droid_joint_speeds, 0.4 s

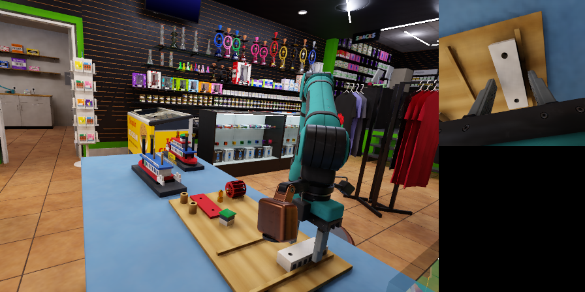R joints -34 15 95 0 69 40, 669 407 42, 0 0 -100, 11 99 0, 54. Camera 1092 627 344, -59 -78 -21, -80 59 7

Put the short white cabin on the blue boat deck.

[0.00, 0.00, 0.01, 0.00, -0.01, 0.02, 0.50]
